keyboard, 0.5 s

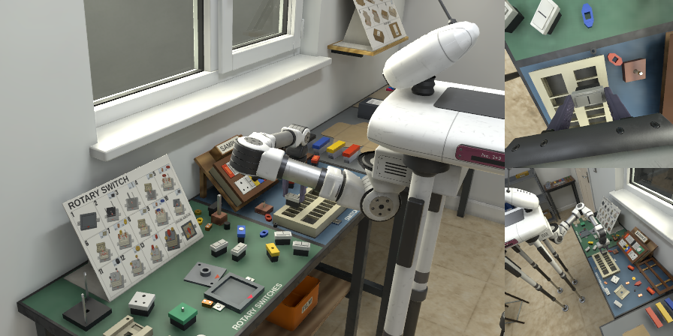R 166 872 1665, 0 100 0, -84 0 55, 54. Base. Camera 971, 1 42 91, 100 -3 0

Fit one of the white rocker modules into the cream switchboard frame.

> f17 s1 x10
